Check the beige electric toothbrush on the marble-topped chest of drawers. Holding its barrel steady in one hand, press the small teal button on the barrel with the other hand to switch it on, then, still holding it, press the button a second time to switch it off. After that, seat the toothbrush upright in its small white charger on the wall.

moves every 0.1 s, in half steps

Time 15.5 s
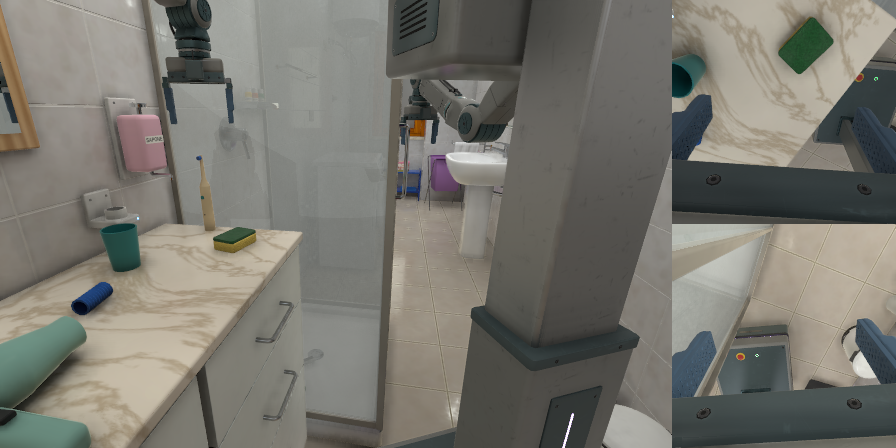C519 R578533558500600500597500524110e599512476 L427511443500600500597500524110e408408369

R503498498 L503496498500500500460
L500506497504498502460
L497520500511494505460
L490540500520488508500
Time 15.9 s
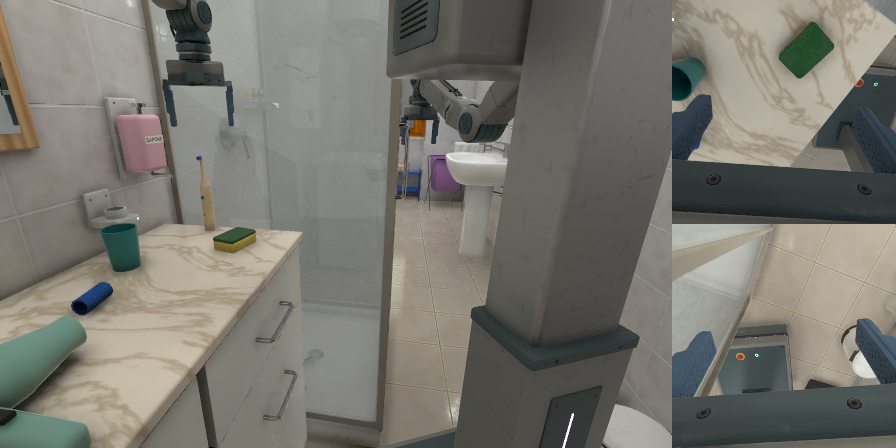C519 R579533558500600500597500524110e599512476 L427513444499600503597500526102e407410368

L484556499527484510500
R500496497 L483566500532482511474
L483570504534480513500
L489566508531482512500e500712417
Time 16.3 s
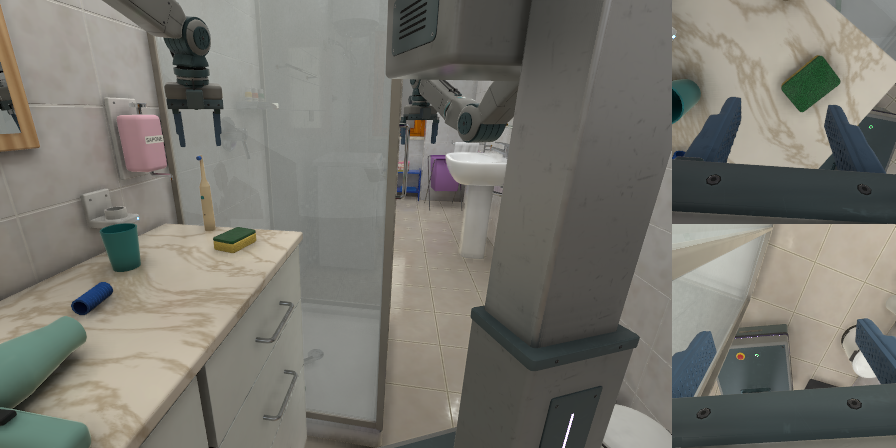C519 R578533558500600500597500524110e599512476 L423525445492598520593500536065e402436354

L496556512526484513500
L506548515521484512500
L509542516517486510500
L511548519518484512500
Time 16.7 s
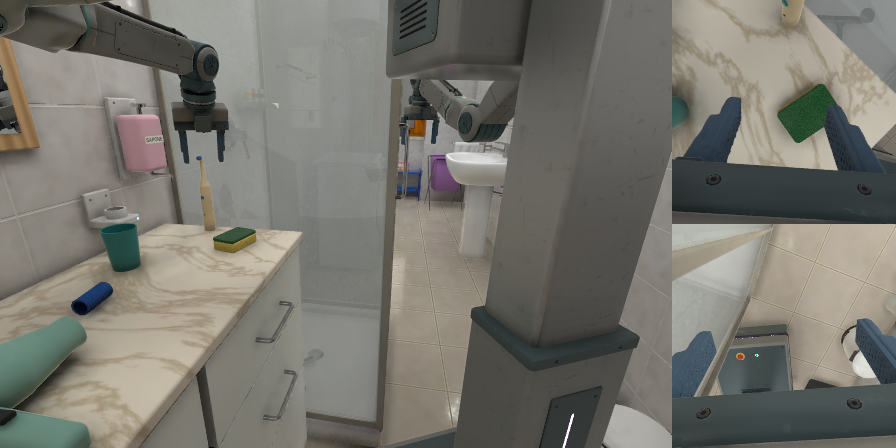C519 R579533558500600500597500524110e599512476 L423533447484594531590501544065e406471344

L511560526522480514500
L514572534524474517500
L514576537525470519500
L513578540527468520500
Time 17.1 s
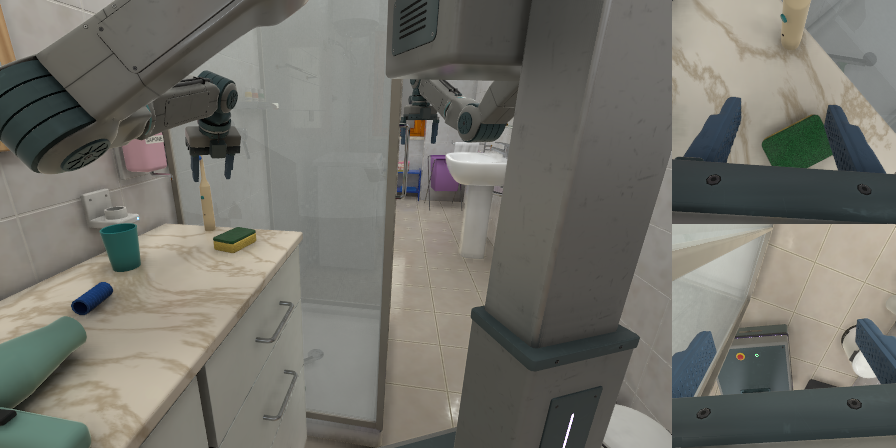C519 R578533558500600500597500524110e599512476 L425545453471587540582502557065e423506343

L513576540528468522500
L516574540526468523500
L518570539525468524500
L518568539523468525500
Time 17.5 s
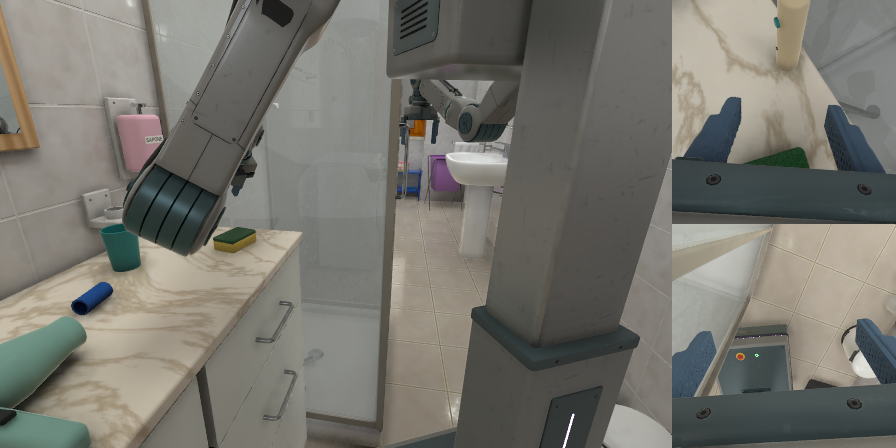C519 R579533558500600500597500524110e599512476 L427558460452576545570502571065e452533346

L519564538521466527500
L515556536521466527500
L510546532520466525500
L505534524518472522500
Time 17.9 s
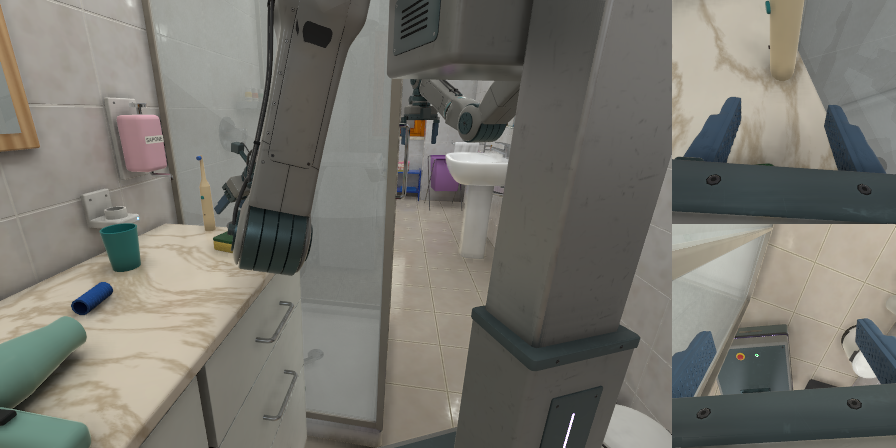C519 R579533558500600500597500524110e599512476 L429568466434563541554502584065e479546354

L500520514514478517500
L497506507511486512500
hold
hold
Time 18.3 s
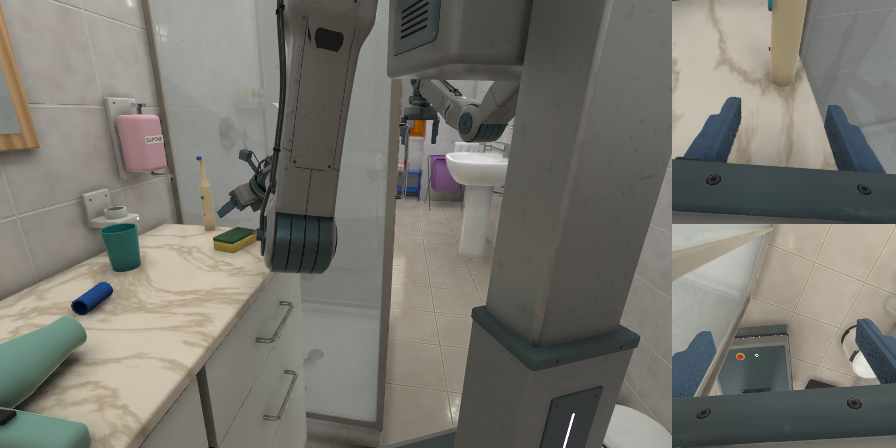C519 R579533558500600500597500524110e599512476 L428569468427556539547500588065e487548358

L499498498
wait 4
L500496497
L499494496
hold
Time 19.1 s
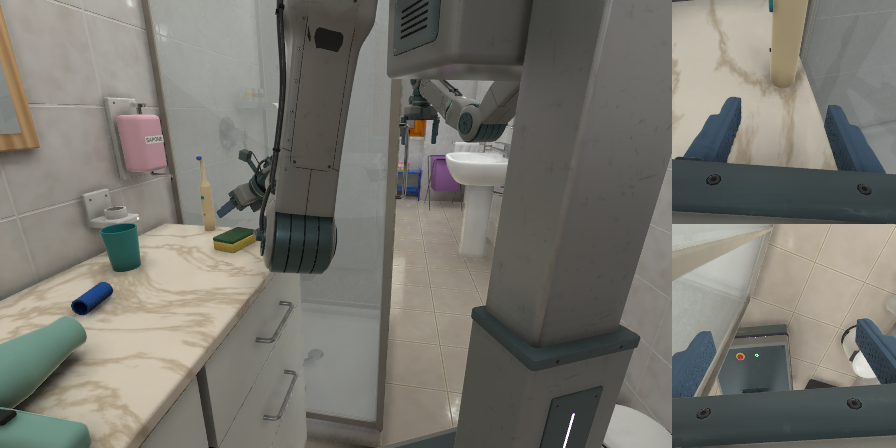C519 R579533558500600500597500524110e599512476 L428569468427556539547500588065e487548358

hold
hold
L480500509
L456504521
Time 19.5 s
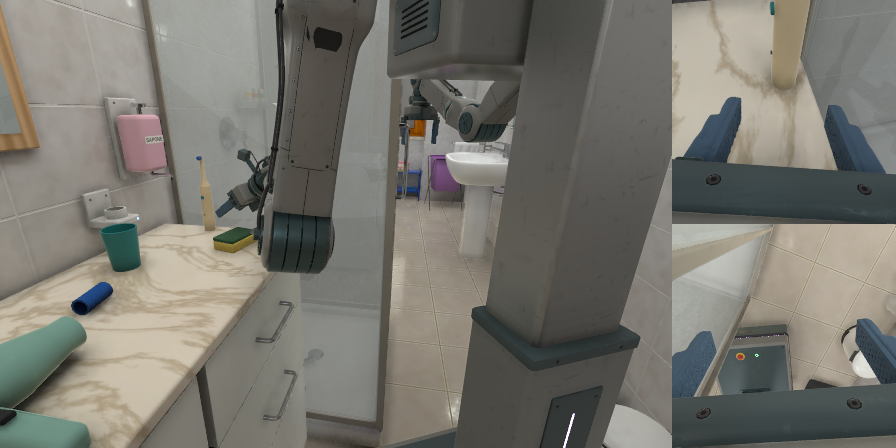C519 R579533558500600500597500524110e599512476 L427569468427556539547500588065e486548358

L432506536502498499500
L420510542
L421506541
L429502535
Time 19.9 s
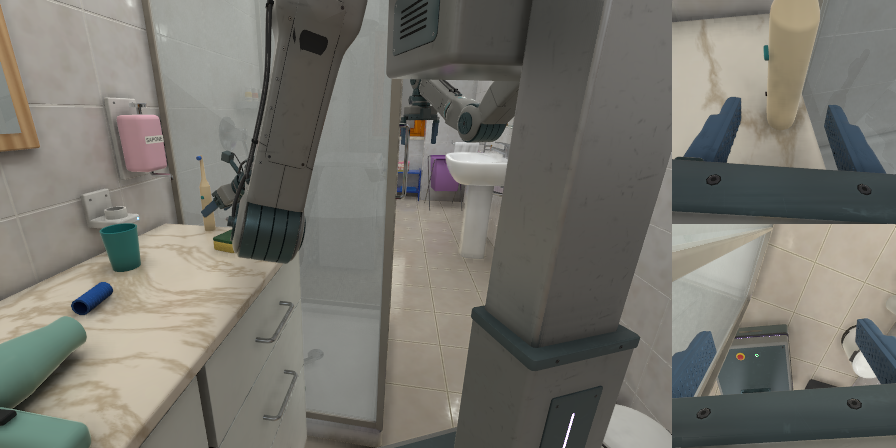C519 R578533558500600500597500524110e599512476 L414571475427556539546500589065e476546365

L449498524
L466496517
L481496508
hold
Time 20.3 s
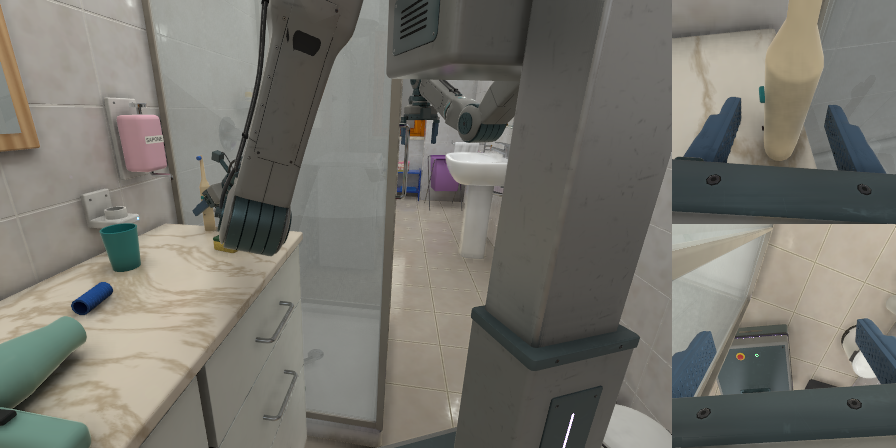C519 R579533558500600500597500524110e599512476 L408571478427556539546499589065e470544369

hold
L502498499500500500460
L502498499500500500460
L502496499500500500460
L502496499
hold
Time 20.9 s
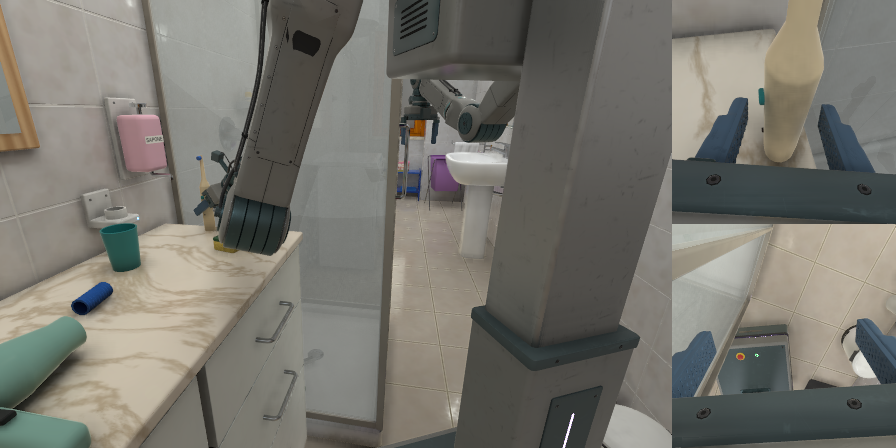C519 R579533558500600500597500524110e599512476 L408571478427556539547500589044e469544369

L502496499500500500460
L502498499500500500490
L502498499500500500490
L502498499500500500490
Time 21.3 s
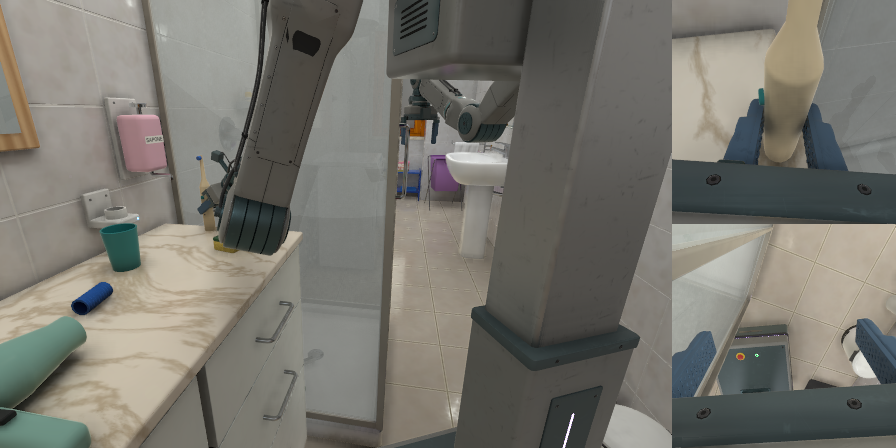C519 R579533558500600500597500524110e599512476 L408571478427556539547500589029e469544369

hold
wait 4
R501514484501498504460 L507476493502498499500
R501532470503494508460 L516454484502496496500
R503556449505490514460 L539432465505488489500
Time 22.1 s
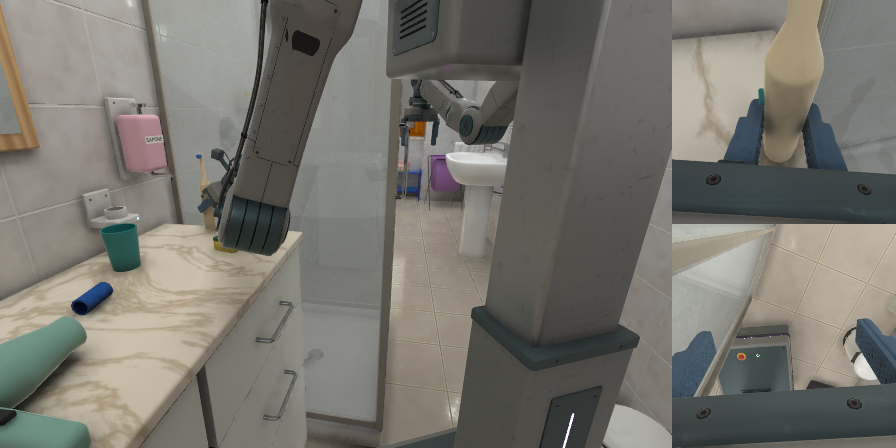C519 R578535556498600500597501526110e600514474 L408569478427557538546499589029e469544368

R503570432507486517500 L564422445504478482500
R503580422507484520460 L584426428505470477500
R501584418506484523460 L598434421505466472500
R498584418506484523460 L604450419504464470500
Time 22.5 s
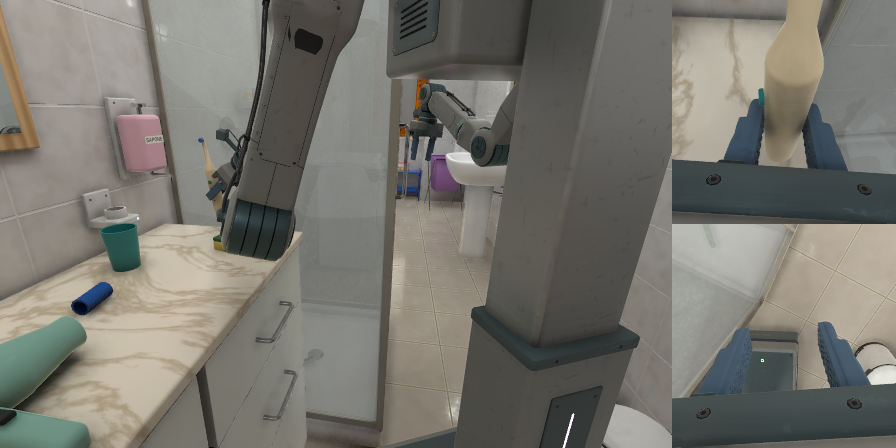C519 R578548545488599504594510534041e605528461 L420557468430564530532491594029e473545365

R495584417505484521460 L609466418502462469500
R493582414505484521500 L613482418502462469500
R490582414505484521500 L615494416501462467500
R489580412506484523500 L616508415500462468500
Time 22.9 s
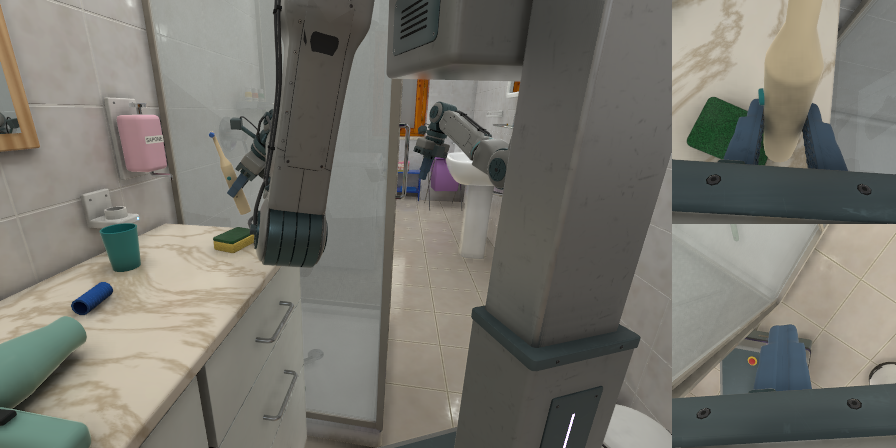C519 R577562531475597505588520543000e611539445 L438554454437576517510486598029e486548363

R488578410506484523500 L618518417497462468500
R487578409505484521500 L617530420497462468500
R485576410505484521500 L614538422497462468500
R483576409505484521500 L611548424495462469500
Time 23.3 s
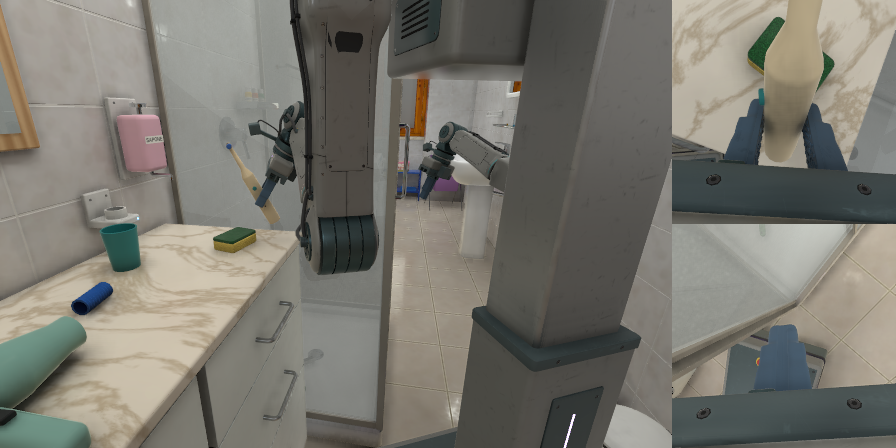C519 R575576517463593505581529551000e617546428 L457558441450586504487487598029e504549360

R483574409506486523500 L606556428494462470500
R481572408506486523500 L601566431492462469500
R481572408506486523500 L597576433492462469500
R480572406505486521500 L591586435492462471500
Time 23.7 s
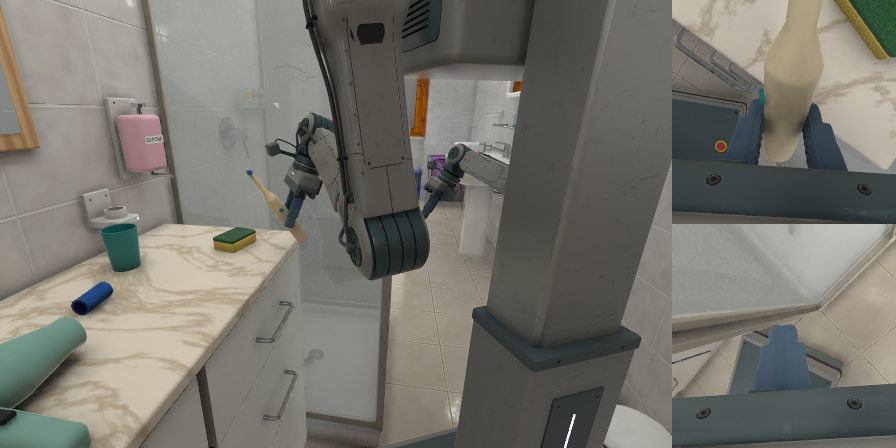C519 R572588502451587505572537559000e621549412 L474569430466594492464495593029e519547354

R480570406505486521500 L588594438490460473500
R479570405505486521500 L582600442490460475500
R481568403506488523500 L580604446488460476500
R481568403506488523500 L576608451487462478500
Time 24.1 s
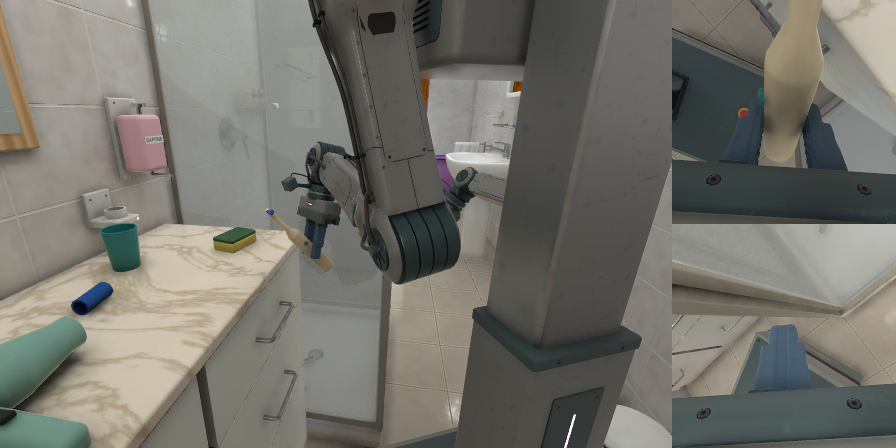C519 R568600486441580503562543566000e623550397 L488585420483597480444507582029e526544346

R481566403508488521500 L573610458486462480500
R481566403507488520500 L569614466486462483500
R480564402507488520500 L568616474485462486500
R480564402507488520500 L563620482485462489500
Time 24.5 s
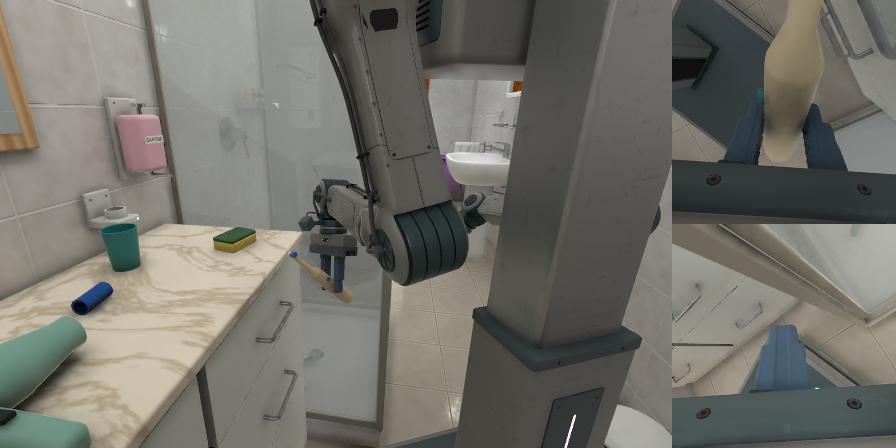C519 R565612471431573502552547571000e624549385 L500605414499595470429520567029e526544345

R480564402507488520500 L562620491485462489500
R478562400507488520500 L559620497484464492500
R477562401508490521500 L556620502483464493500
R474562401508490521500 L553622509480464497500
